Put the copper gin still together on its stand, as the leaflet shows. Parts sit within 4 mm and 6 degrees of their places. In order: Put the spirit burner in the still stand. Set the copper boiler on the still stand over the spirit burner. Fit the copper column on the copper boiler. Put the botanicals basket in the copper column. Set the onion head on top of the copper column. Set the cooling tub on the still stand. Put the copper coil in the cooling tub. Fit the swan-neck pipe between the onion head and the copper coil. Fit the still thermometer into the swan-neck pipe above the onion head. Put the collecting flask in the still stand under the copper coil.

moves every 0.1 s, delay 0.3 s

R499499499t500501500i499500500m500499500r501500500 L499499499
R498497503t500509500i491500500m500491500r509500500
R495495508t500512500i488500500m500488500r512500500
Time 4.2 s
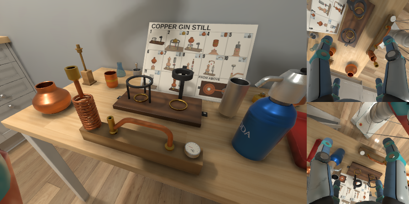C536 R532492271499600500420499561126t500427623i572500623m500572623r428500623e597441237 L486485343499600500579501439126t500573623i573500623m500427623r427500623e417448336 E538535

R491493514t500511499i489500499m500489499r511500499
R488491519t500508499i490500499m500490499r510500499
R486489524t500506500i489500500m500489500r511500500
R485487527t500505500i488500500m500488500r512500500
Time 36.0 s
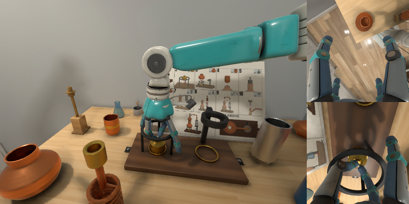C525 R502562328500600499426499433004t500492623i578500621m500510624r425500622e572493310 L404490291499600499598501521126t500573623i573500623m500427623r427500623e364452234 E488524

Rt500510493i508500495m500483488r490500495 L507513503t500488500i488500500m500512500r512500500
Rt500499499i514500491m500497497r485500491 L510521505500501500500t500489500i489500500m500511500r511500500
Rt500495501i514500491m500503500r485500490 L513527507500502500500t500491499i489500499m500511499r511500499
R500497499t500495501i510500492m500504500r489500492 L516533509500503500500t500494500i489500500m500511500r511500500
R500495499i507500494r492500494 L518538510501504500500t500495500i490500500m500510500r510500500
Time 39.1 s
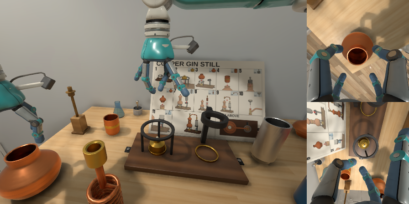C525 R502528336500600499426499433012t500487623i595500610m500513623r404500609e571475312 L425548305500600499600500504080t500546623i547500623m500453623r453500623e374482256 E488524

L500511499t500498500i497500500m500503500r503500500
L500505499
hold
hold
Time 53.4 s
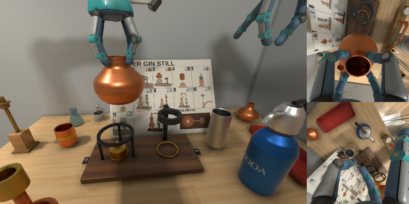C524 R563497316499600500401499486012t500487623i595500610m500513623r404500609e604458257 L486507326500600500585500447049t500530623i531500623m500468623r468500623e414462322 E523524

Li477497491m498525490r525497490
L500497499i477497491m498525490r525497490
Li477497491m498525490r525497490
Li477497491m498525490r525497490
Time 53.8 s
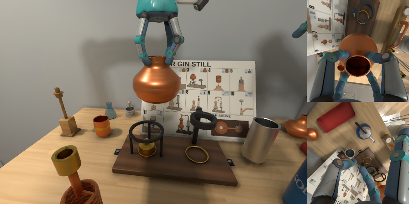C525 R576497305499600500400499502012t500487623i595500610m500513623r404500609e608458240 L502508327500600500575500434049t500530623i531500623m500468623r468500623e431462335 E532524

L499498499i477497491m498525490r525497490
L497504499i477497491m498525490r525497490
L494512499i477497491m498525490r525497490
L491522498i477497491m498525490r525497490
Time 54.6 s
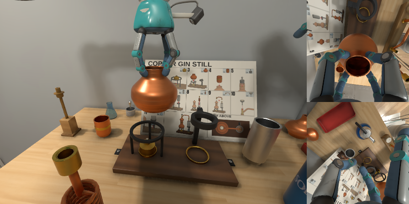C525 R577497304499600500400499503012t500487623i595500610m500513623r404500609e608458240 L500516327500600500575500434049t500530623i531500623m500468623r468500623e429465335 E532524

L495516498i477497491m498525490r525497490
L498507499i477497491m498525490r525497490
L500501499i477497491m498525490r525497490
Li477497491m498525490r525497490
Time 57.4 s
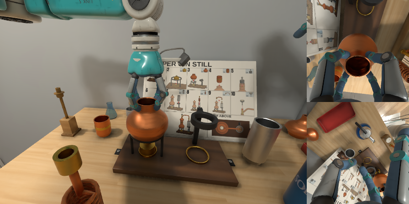C524 R577497304499600500400499503012t500487623i595500610m500513623r404500609e608458240 L496535327500600500575500434049t500530623i531500623m500468623r468500623e425476335 E532524

Lt500504500i504500500m500497500r497500500
Lt500512500i512500500m500489500r489500500
Lt500515500i515500500m500487500r487500500
Lr489500500
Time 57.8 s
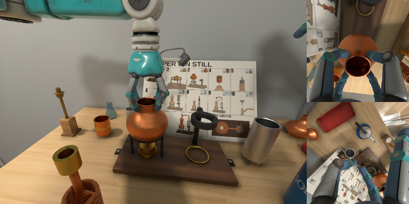C525 R577497304499600500400499503012t500487623i595500610m500513623r404500609e608458240 L496535327500600500575500434056t500533623i534500623m500464623r465500623e425476335 E532524

L499498499
hold
hold
hold
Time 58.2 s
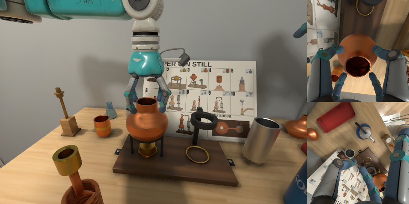C525 R577497304499600500400499503012t500487623i595500610m500513623r404500609e608458240 L496535327500600500575500434082t500548623i547500623m500452623r453500623e425476335 E532524

hold
hold
hold
L499497500
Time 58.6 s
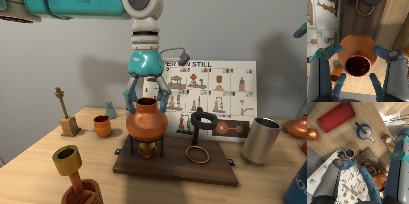C525 R577497304499600500400499503012t500487623i595500610m500513623r404500609e608458240 L496535327500600500575500434084t500549623i549500623m500451623r451500623e424476335 E532524

L499490499
L499482499
L496474501
L490470505
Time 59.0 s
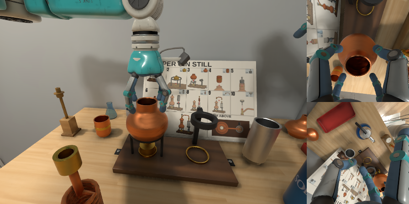C525 R577497304499600500400499503012t500487623i595500610m500513623r404500609e608458240 L496534327500600500575500434084t500549623i549500623m500451623r451500623e424475335 E532524

L477476513
L464487520
L457500524
L456509525
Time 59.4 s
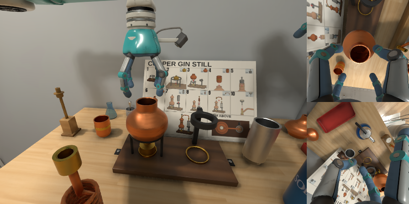C525 R577497304499600500400499503012t500487623i595500610m500513623r404500609e608458240 L493523329500600500575500434084t500549623i549500623m500451623r451500623e422470334 E532524

L457515525
L458518525
L460522523
L463527521
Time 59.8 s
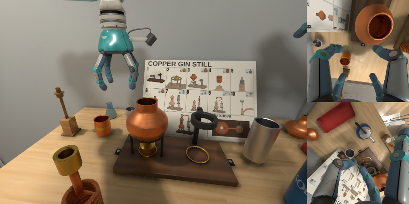C524 R577497304499600500400499503012t500487623i595500610m500513623r404500609e608458240 L474525339500600500575500434084t500549623i549500623m500451623r451500623e405467329 E532524

L468532518501500500500
L475536514e492507495
L484535509e498507499
L492530505e501511502
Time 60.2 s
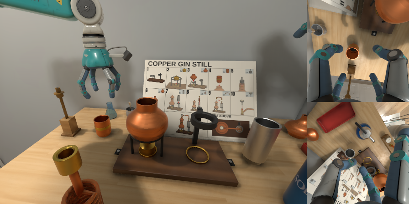C524 R577497304499600500400499503012t500487623i595500610m500513623r404500609e608458240 L457536349500600500575500434084t500549623i549500623m500451623r451500623e393468322 E532524

L497523502
L499516500
L499508498
hold
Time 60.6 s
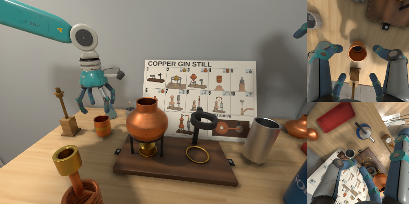C525 R577498304499600500400499503012t500487623i595500610m500513623r404500609e608459240 L451551353500600500575500434084t500549623i549500623m500451623r451500623e391472321 E532524

hold
hold
hold
L500506500t500495500i495500500m500505500r505500500
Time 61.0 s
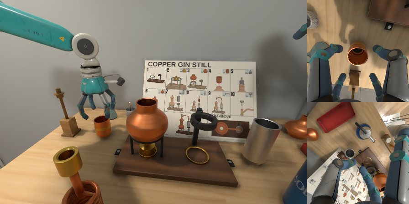C525 R577498304499600500400499503012t500487623i595500610m500513623r404500609e608458240 L451555353500600500575500434084t500549623i549500623m500451623r451500623e392475322 E532524

L499514500
L499518499t500495500i495500500m500505500r505500500
L499518499t500495500i495500500m500505500r505500500
L500515499t500495500i493500500m500507500r507500500
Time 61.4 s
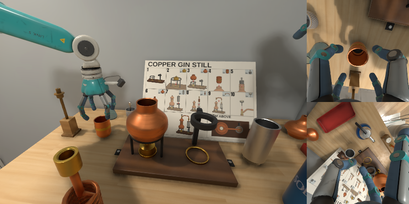C524 R577498304499600500400499503012t500487623i595500610m500513623r404500609e608458240 L451557353500600500575500434080t500547623i547500623m500453623r453500623e392475322 E532524

L500511500t500498500i497500500m500503500r503500500
L500506500t500494499i491500499m500509499r509500499
L499501499t500501500i501500500m500499500r499500500
Lt500501500
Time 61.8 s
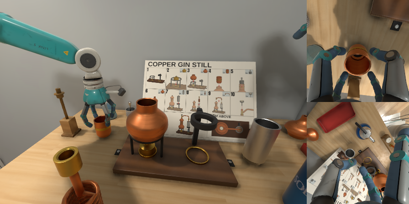C524 R577498304499600500400499503012t500487623i595500610m500513623r404500609e608458240 L451565353500600500575500434067t500541623i541500623m500460623r460500623e393479323 E532524

hold
hold
hold
Lt500495500i495500500m500505500r505500500
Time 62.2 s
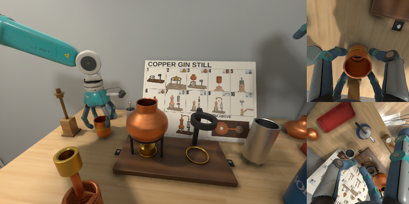C524 R577498304499600500400499503012t500487623i595500610m500513623r404500609e608458240 L451566353500600500575500434066t500540623i540500623m500460623r460500623e394480323 E532524

hold
Lt500495500r505500500
Lt500495500i495500500m500505500r505500500
Lt500496500i495500500m500505500r505500500
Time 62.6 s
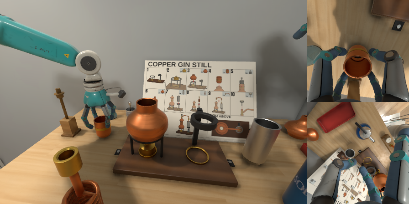C524 R577498304499600500400499503012t500487623i595500610m500513623r404500609e608458240 L451566353500600500575500434063t500538623i539500623m500461623r461500623e393480323 E532524

Lt500496500m500505500r505500500
Lt500501500i496500500m500505500r505500500
Lt500499500i499500500m500501500r502500500
Lt500494499i492500498m500507498r508500498
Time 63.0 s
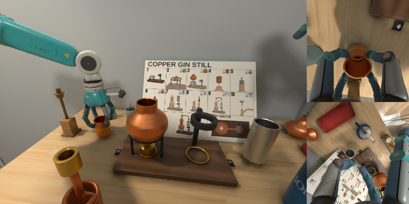C524 R577498304499600500400499503012t500487623i595500610m500513623r404500609e608458240 L451566353500600500575500434052t500533623i534500623m500467623r467500623e393480323 E532524

Lt500489497i486500496m500513496r514500496
Lt500488496i482500494m500517494r517500494
hold
L500494499
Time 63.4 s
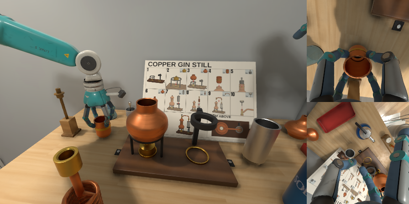C524 R577498304499600500400499503012t500487623i595500610m500513623r404500609e608458240 L451566353500600500575500434050t500532623i533500623m500468623r469500623e393480323 E532524

L500486499
L502476499
L505467497
L509460493
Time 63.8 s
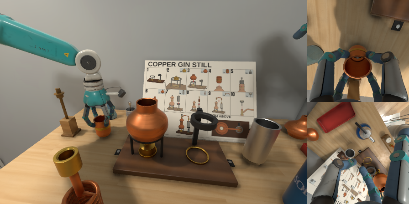C525 R577498304499600500400499503012t500487623i595500610m500513623r404500609e608458240 L451565353500600500575500434049t500531623i532500623m500468623r469500623e393480323 E532524

L514456490
L519455488
L523455486
L526457484
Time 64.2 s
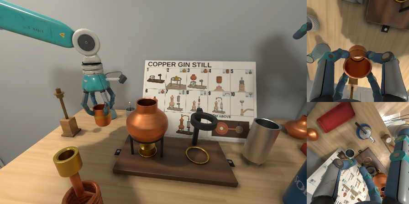C525 R577498304499600500400499503012t500487623i595500610m500513623r404500609e608458240 L454550351500600501575500434049t500531623i532500623m500468623r469500623e392474322 E532524

L529460482e516489509
L530462481
L531462480499500500500
L532463479
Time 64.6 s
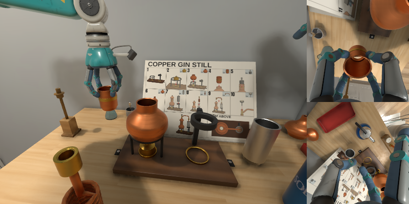C524 R577498304499600500400499503012t500487623i595500610m500513623r404500609e608458240 L465531345500600501575500434049t500531623i532500623m500468623r469500623e395469324 E532524

L533465479
L535469478
L537476477
L532491480
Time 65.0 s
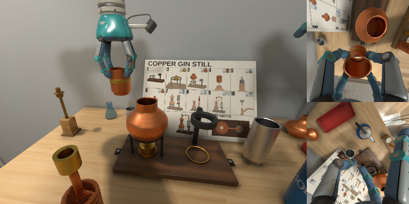C525 R577497304499600500400499503012t500487623i595500610m500513623r404500609e608458240 L479515337500600500575500434049t500531623i532500623m500468623r469500623e405464329 E532524

L522510486
L511519492
L504518496
L501511498
